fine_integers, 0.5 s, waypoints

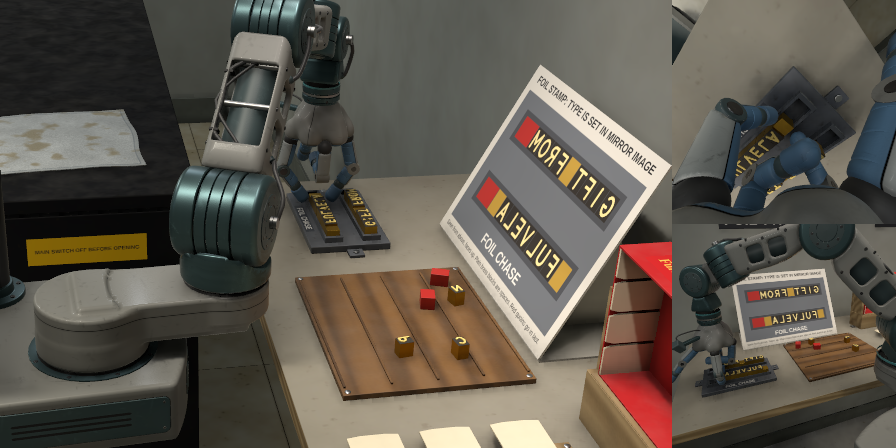R 457 402 28, 0 0 -100, 100 -7 0, 28, tips 0 -23 157, 125 0 136, 0 24 158, 24 0 98. Base. Camera -18 -1222 758, 27 87 -42, 96 -28 5
45722,40175,2830,-23012,-21349,38,2783,0,-2285,15693,12535,0,13628,0,2399,15789,2353,0,9842,0,0,0

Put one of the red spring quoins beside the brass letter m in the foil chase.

45654,39979,4811,-23106,-21250,42,2506,0,-2194,15790,12621,0,13531,0,2250,15783,2346,0,9835,2,-1,0
